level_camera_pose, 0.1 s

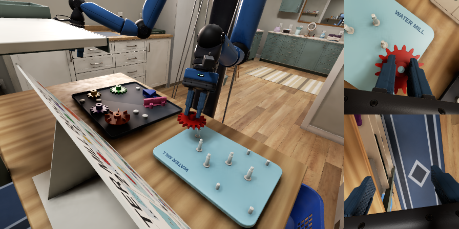R -481 256 990, -17 98 -7, -70 -7 71, 94. L 87 266 465, -15 87 -47, -96 0 30, 23. Camera 377, 5 51 86, 100 -9 0
R380564498483598493430493571094 L522566366485587453404500530023

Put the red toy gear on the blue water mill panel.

L531567357490587451402500519000
